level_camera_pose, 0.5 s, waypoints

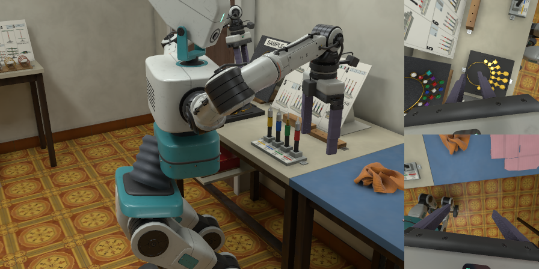R 288 475 1092, 0 100 0, 25 0 -97, 128. L 176 538 2006, 17 97 -14, -63 0 -78, 37. Base. Camera 718, -1 39 92, 100 2 0
R572619523500600500525500403128 L544635751517597486437500422037 B500500500

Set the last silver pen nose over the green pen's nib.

L538639777526597498492500400037
